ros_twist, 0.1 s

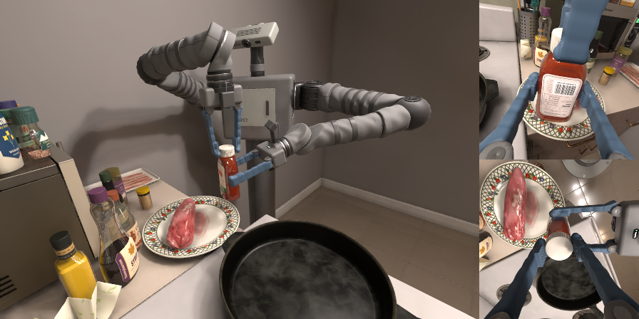R 536 14 232, 0 1 -100, -67 74 1, 40. L 534 16 153, 61 -75 -24, -77 -63 0, 64. Camera 1093 221 442, -88 -27 -38, -27 96 -6

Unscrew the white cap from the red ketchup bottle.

right_twist: {linear: {x: 0.002, y: 0.006, z: 0.002}, angular: {x: 0.00, y: 0.02, z: 1.94}}
right_gripper: {position: 0.030}
left_twist: {linear: {x: 0.000, y: 0.000, z: 0.000}, angular: {x: 0.00, y: 0.00, z: 0.00}}
left_gripper: {position: 0.055}
